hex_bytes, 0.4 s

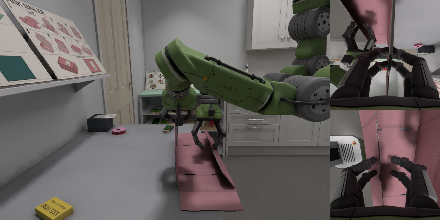R 141 292 699, -8 98 -20, -100 -6 8, 31, tips 18 -26 145, 18 21 145, -18 21 144, -18 -29 146. L 41 159 635, 6 64 76, -100 -1 10, 0, tips 18 17 143, 18 4 142, -18 4 141, -18 17 144. Base. Camera 1215, -1 22 98, 100 4 0

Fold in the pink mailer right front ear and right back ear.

7EB8D98448508037F0A568007A78208008A58318008B5831800743832800800800800800800FFF800800800800800800800800800800800800800800800
